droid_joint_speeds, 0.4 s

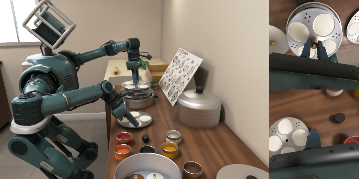R joints 113 78 -114 129 -119 63 59, 465 -313 864, 62 0 -79, 0 -100 0, 0. L joints 104 16 -84 81 -80 99 42, 487 26 956, 6 -2 -100, -42 -91 0, 19. Torso joints 247. Base. Camera 423 -1134 1315, 4 94 -34, 100 -5 -2

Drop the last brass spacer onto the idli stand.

[0.00, 0.00, 0.00, 0.00, 0.00, 0.00, 0.00, 1.00, -0.03, 0.01, -0.02, 0.02, -0.02, -0.03, 0.00, 0.72, 0.000, 0.000, 0.000, 0.000]
